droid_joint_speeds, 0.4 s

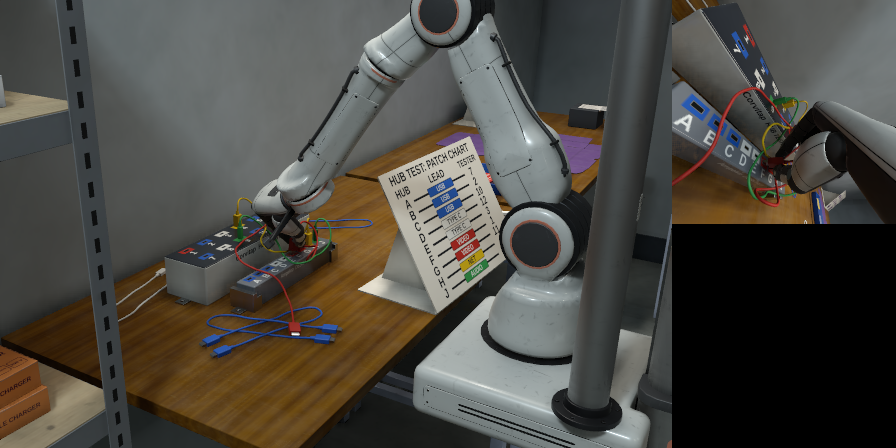R joints 0 23 122 -123 45 89, 650 -161 964, 6 -60 -79, 96 -17 20, 0, tips 17 49 176, 25 75 176, 9 64 89, -14 61 79, -31 59 72. Torso joints 573. Base. Camera -224 1035 1560, 50 -79 -36, -84 -54 1

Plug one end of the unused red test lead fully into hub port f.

[-0.20, 0.19, -0.02, -0.19, 0.56, -0.18, 1.00, 0.000, 0.000, 0.000, 0.000, 0.000, 0.000, 0.000, 0.000, 0.000, 0.000, 0.000, 0.000, 0.000, 0.000, 0.000, 0.000, 0.000, 0.000, 0.000]
